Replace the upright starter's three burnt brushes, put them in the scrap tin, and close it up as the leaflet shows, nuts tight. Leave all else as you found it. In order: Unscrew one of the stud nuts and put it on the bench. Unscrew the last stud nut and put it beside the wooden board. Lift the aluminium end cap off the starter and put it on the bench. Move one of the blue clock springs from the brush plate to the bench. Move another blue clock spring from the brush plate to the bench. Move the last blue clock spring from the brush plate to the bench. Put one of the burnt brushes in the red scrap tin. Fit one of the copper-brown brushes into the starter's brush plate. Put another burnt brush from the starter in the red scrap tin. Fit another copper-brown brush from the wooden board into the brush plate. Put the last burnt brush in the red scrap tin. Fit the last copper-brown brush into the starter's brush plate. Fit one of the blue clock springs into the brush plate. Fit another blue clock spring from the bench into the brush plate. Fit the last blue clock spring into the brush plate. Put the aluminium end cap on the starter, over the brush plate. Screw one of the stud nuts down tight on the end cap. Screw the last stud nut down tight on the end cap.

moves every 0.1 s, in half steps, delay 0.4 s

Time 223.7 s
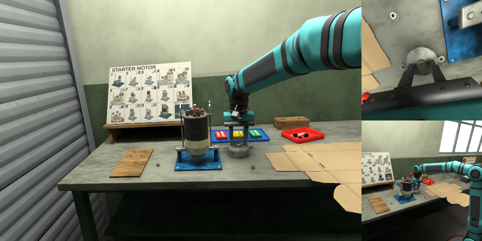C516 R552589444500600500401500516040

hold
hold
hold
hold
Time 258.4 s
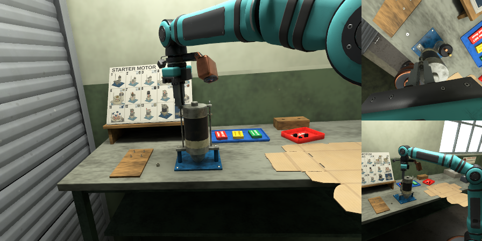C516 R497541431500600500549500587021

R502498499500368500500
R502498499502368499500
R501498497503368501500
R501498497501368502500
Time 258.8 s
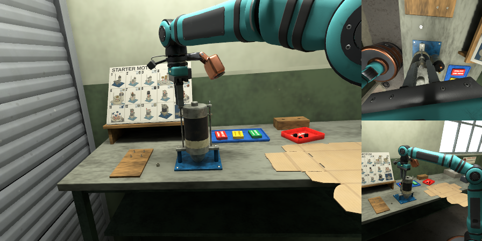C516 R497541431500600500470500595024

R501498497500370500500
R502496499500370500500
R502496499500370500500
R502496499501368502500
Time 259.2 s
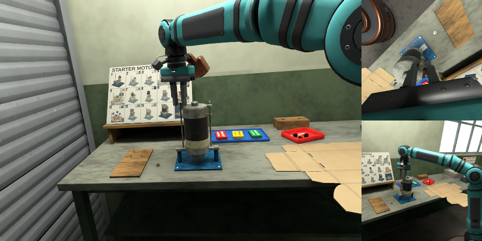C516 R497541431500600500410500543024

R502498499501368502500
R501498497501368502500
R501498497500368500500
R502498499500368500500
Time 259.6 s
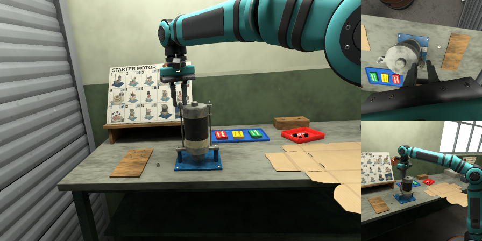C516 R497541431501600500411500455024

R502498499498368501500
R503498498498370501500
R502496499500370500500
R502496499500370500500
